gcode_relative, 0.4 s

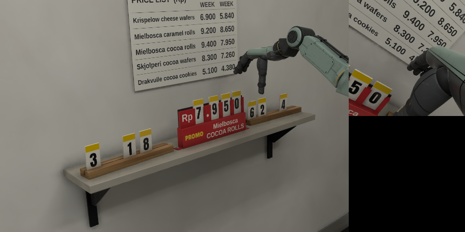R 605 -81 196, 45 -2 -89, 89 -8 45, 115, tips 20 -13 147, 27 125 149, 5 125 150, -16 126 145. Base. Camera -389 1028 428, 77 -59 -23, -61 -79 -6

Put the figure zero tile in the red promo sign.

G91 G1 X-21.5 Y-67.7 Z21.3 A-1.1 B-7.0 C3.0 S114.7
